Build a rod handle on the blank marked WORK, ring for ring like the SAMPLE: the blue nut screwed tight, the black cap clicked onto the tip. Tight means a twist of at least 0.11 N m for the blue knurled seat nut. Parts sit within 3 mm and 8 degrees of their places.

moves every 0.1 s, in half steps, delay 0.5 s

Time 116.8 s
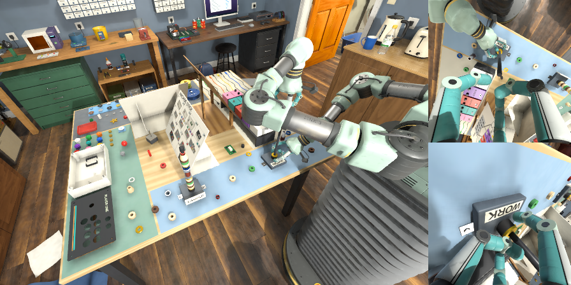C544 R575707432432573500427432499050t500529602i531517647m469518647e665621459 L569628430500600502483502401018t500498620i522487639m479488638e528587375

L422586437528500496500t500495496
L423602459526500496500t500495496i501499501m499499501
L426610473524500497500t500495496i502499501m498499501
L429612478524500497500t500496496i502499501m498499501
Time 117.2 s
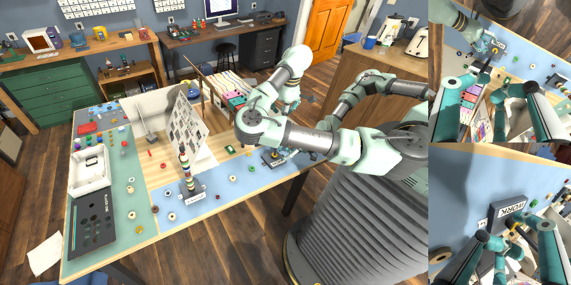C544 R584704432432573500427432499050t500529602i531517647m469518647e671620463 L562627418503599513483513402025t500492615i523487640m477487640e522591361

L429614478524500499500t500496496i502499501m499499501
L429614478524500499500t500496497i501499501m499499501
L427616479524500499500t500496498i501499501m499499501
L427616480524500497500t500496499i501499501m499500501
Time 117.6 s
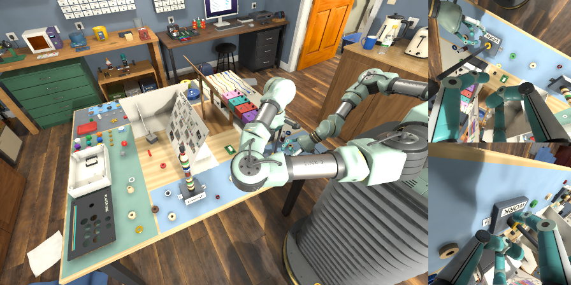C544 R587704432432573500427432499050t500529602i531517647m469518647e675620464 L549643408506595529484530406032t500485610i525486642m475486642e519605332

L427616480524500497500t500496499m499500501
L429616480526500496500t500496499i501500501m499500501
R502498500 L431614478524498497500t500496499i501500501m499499501
L435606480522498497500t500497498m499499501
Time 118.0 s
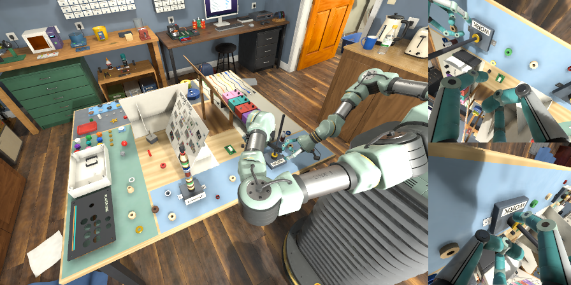C544 R587704432432573500427432499050t500529602i531517647m469518647e675620464 L534665404508590543485544412039t500479605i527484643m473484643e523606309

L443592482520498499500t500497498i501499501m499499501
L457568487516498501500i501499501m498499501
L469546490510498501500t500499498i501499501
L484526495506500502500t500500499i502499501m498499501
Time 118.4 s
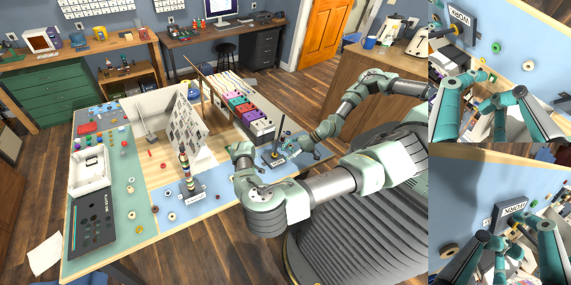C544 R587704432432573500427432499050t500529602i531517647m469518647e675620464 L523683402511584554485555418044t500475604i528484644m472484644e524605305

L492514497
L498506498t500500501
hold
hold
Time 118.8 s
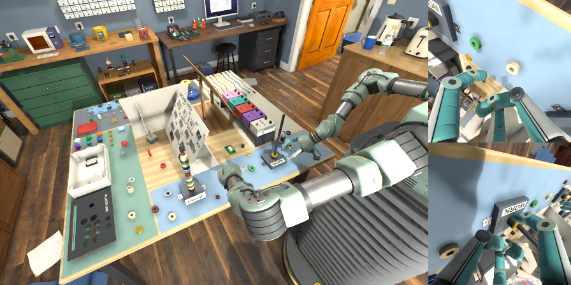C544 R587704432432573500427432499050t500529602i531517647m469518647e675620464 L513699399511577563487564424049t500471602i530483646m470483645e524613306

hold
Lt500500499
hold
hold
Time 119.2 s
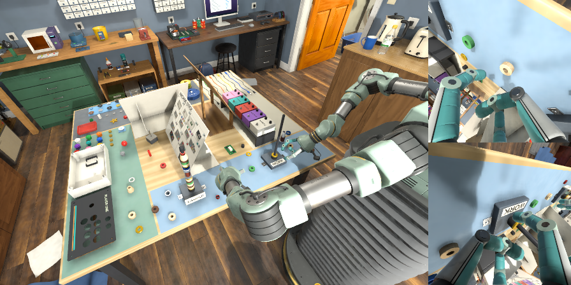C544 R587704432432573500427432499050t500529602i531517647m469518647e675620464 L511701399511576564487565425051t500471602i531482646m469482646e525615307

L504516500502500500500t500500501
L506536500
L506550498
L504548500
L504538498
L504528500500498500500
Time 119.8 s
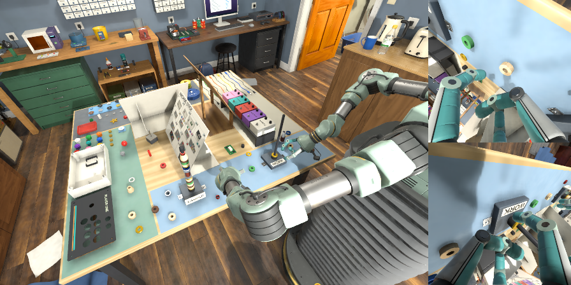C544 R587704432432573500427432499050t500529602i531517647m469518647e675620464 L512701399511576564487565425051t500471601i531482646m469482646e525615307

hold
hold
L502498498500500500500
hold
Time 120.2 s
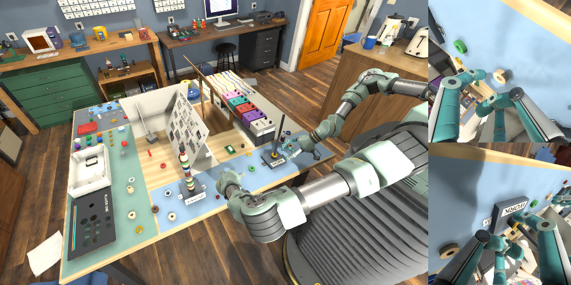C544 R587704432432573500427432499050t500529602i531517647m469518647e675620464 L512709399511575565487566426051t500471603i531482646m469482646e526622309

hold
hold
Li496503501m504502501
Li496502501
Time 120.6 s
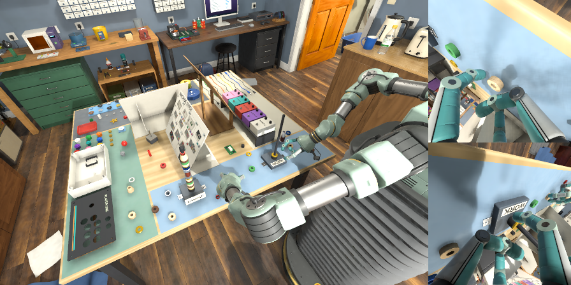C544 R587704432432573500427432499050t500529602i531517647m469518647e675620464 L512713399511575565488566426051t500471603i531482646m469482646e526624309

Li496502501m504502501
Li496502501m504502501
Li495503501m504503501
Li495503500m505503500
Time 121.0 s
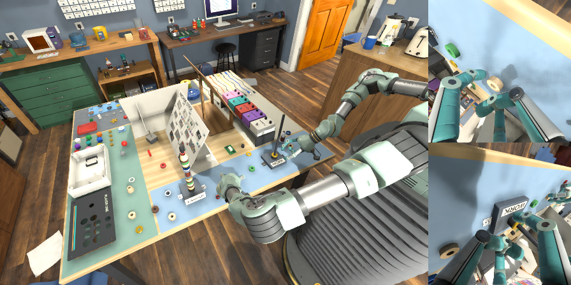C544 R587704432432573500427432499050t500529602i531517647m469518647e675620464 L512713399511575565488566426050t500471603i530482647m470482647e526624309

Li494504499m506504499
Li493504499m506504499
Li493504499m507504499
Li493503498
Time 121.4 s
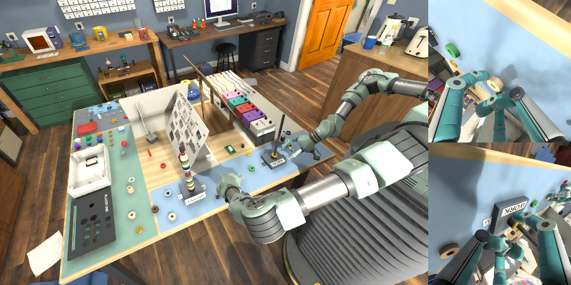C544 R587704432432573500427432499050t500529602i531517647m469518647e675620464 L512713399511575565488566426043t500471603i526485648m474485648e526624309

Lm506502498
hold
Li494501498
hold
L502498500
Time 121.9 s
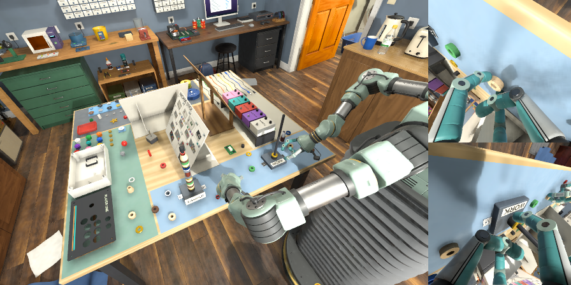C544 R587704432432573500427432499050t500529602i531517647m469518647e675620464 L512712399511575565488566426036t500471603i522489648m478488648e526624309

Le508520496
Le513530489
Le517540487
Le519540485
Le521544487
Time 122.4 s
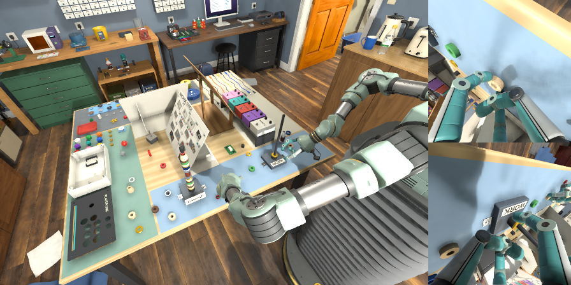C544 R587704432432573500427432499050t500529602i531517647m469518647e675620464 L512712399511575565488566426036t500471603i521489648m478489648e526624309

L504498500e525548486
Le527552488
Le531558490
Le536564492
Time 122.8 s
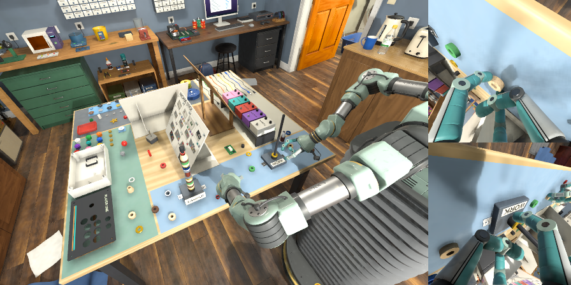C544 R587704432432573500427432499050t500529602i531517647m469518647e675620464 L512712399511575565488566426036t500471603i521489648m478489648e528627307

Le540568496
Le544572499
Le546574505
Le549576513
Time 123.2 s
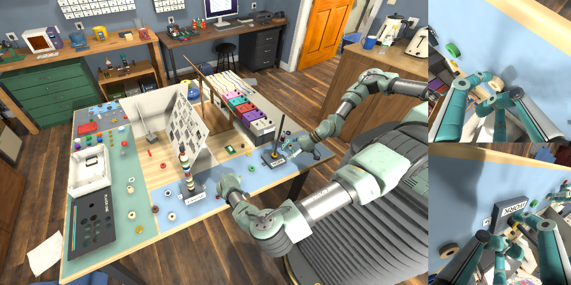C544 R587704432432573500427432499050t500529602i531517647m469518647e675620464 L512712399511575565488566426036t500471603i521489648m478489648e531634304

Le551576521
Le552574529
Le548568533
hold
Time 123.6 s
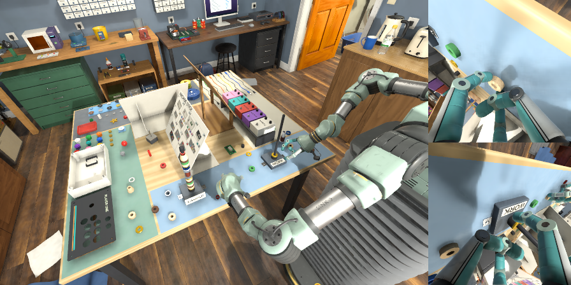C544 R587704432432573500427432499050t500529602i531517647m469518647e675620464 L512712399511575565488566426036t500471603i521489648m478489648e540648302

hold
hold
hold
hold
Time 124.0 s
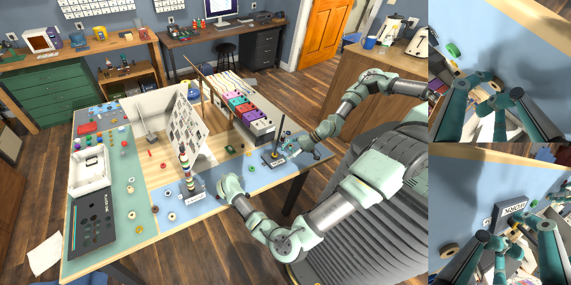C544 R587704432432573500427432499050t500529602i531517647m469518647e675620464 L512712399511575565488566426036t500471603i521489648m478489648e547657304

R515494509 L504476500
R529492518e523486513 L506454502e488486495
R548490531e541480519 L516428507500502500500
R560490534 L529412512500504500500
R568494534 L543396519500506500500
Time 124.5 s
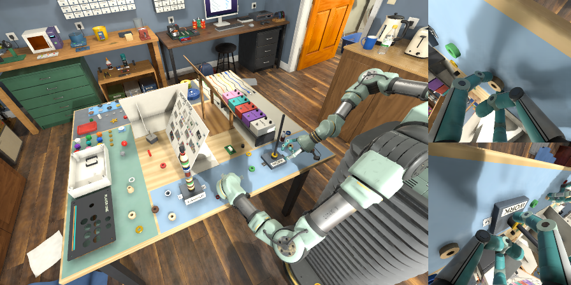C544 R587704432432573500427432499050t500529602i531517647m469518647e675620464 L512712399511575565488566426036t500471603i521489648m478488648e551663307

R570500526 L556388527500506500500
R561504516 L564382530500506500500e460448496
R547506509 L568380532500506500500e456446505
R528504504 L568380532502508500500e453442513
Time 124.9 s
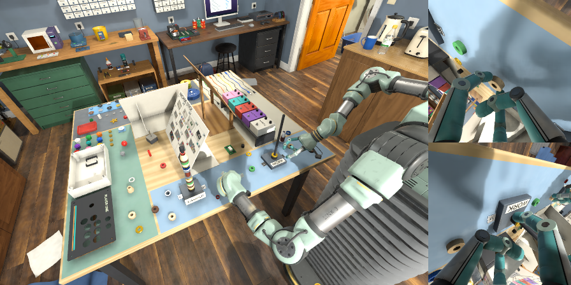C544 R591703435432573500427432499050t500529602i531517647m469518647e678618466 L513707400511575565488566426036t500471603i521489648m478489648e549660305

L568380532502508500500e449434519
L568382532500508500500e446428529
L568378532500508500500e446424537
L568380532500508498500e447422545
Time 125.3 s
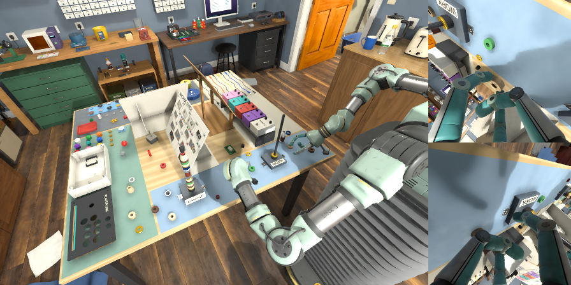C544 R603703440432573500427432499050t500529602i531517647m469518647e692618470 L522686404513576564485565426036t500471603i521489648m478489648e541650302

L568380532e451424553
L566382532500506500500e456432561
L568384530502506500500e467452574
L574392535502508500500
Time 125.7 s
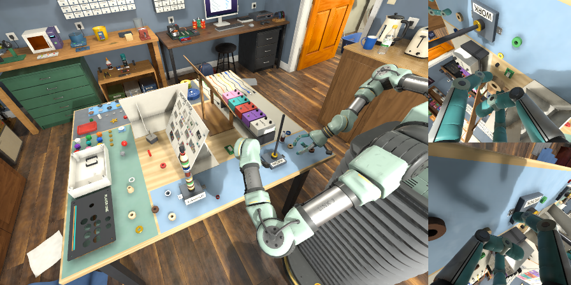C544 R605704441432573500427432499050t500529602i531517647m469518647e693618470 L532668410515575564482566427036t500471603i521489648m478489648e535641304

L585404541502508500500
L589426545500508500500
L587448545500506500500
L572472536
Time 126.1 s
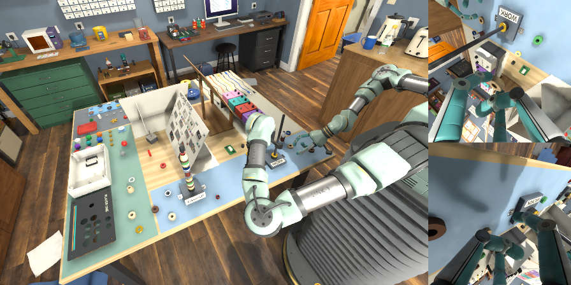C544 R605704441432573500427432499050t500529602i531517647m469518647e693618470 L544648416518576563480565427036t500471603i521489648m478489648e526627313

L556488525502504500500
L535498514
L523502509e508518530
L512504505
